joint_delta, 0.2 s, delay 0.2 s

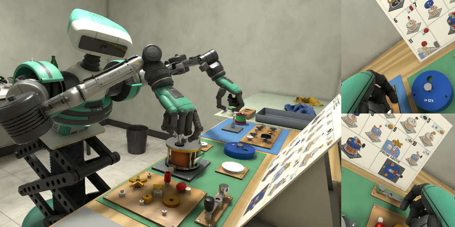R joints 107 39 -61 102 55 -100 62, 635 -142 132, 0 1 -100, 98 -19 0, 32, tips 16 15 110, 16 80 112, 6 43 74, -10 40 66, -22 39 59. L joints 142 57 -103 104 78 -74 54, 637 235 133, 1 1 -100, -100 -10 -1, 9, tips 18 -30 106, 18 -65 108, 7 -44 74, -10 -40 66, -21 -39 59. Torso joints 69. Base. Camera 923 -683 356, -49 83 -25, 85 52 5

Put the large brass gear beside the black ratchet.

R473494465414398422684498t500501497i500501498m501501500r500500500l500500500 L501500500499501499500501t500500500i500500500m500500500r500500500l500500499 B500500500
